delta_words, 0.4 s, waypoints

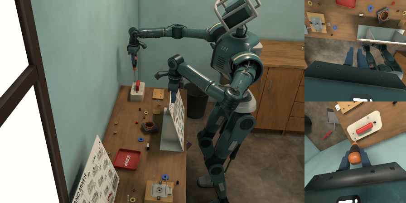R -105 1038 2006, 1 100 2, -30 2 -95, 29. L 122 903 1340, 0 100 0, 22 0 98, 13. Base. Camera 1275, 1 56 83, 100 -2 0

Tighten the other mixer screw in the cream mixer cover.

R near 1 ccw 55 tipright 1 close 29 L right 0 tipaway 1 B500500500
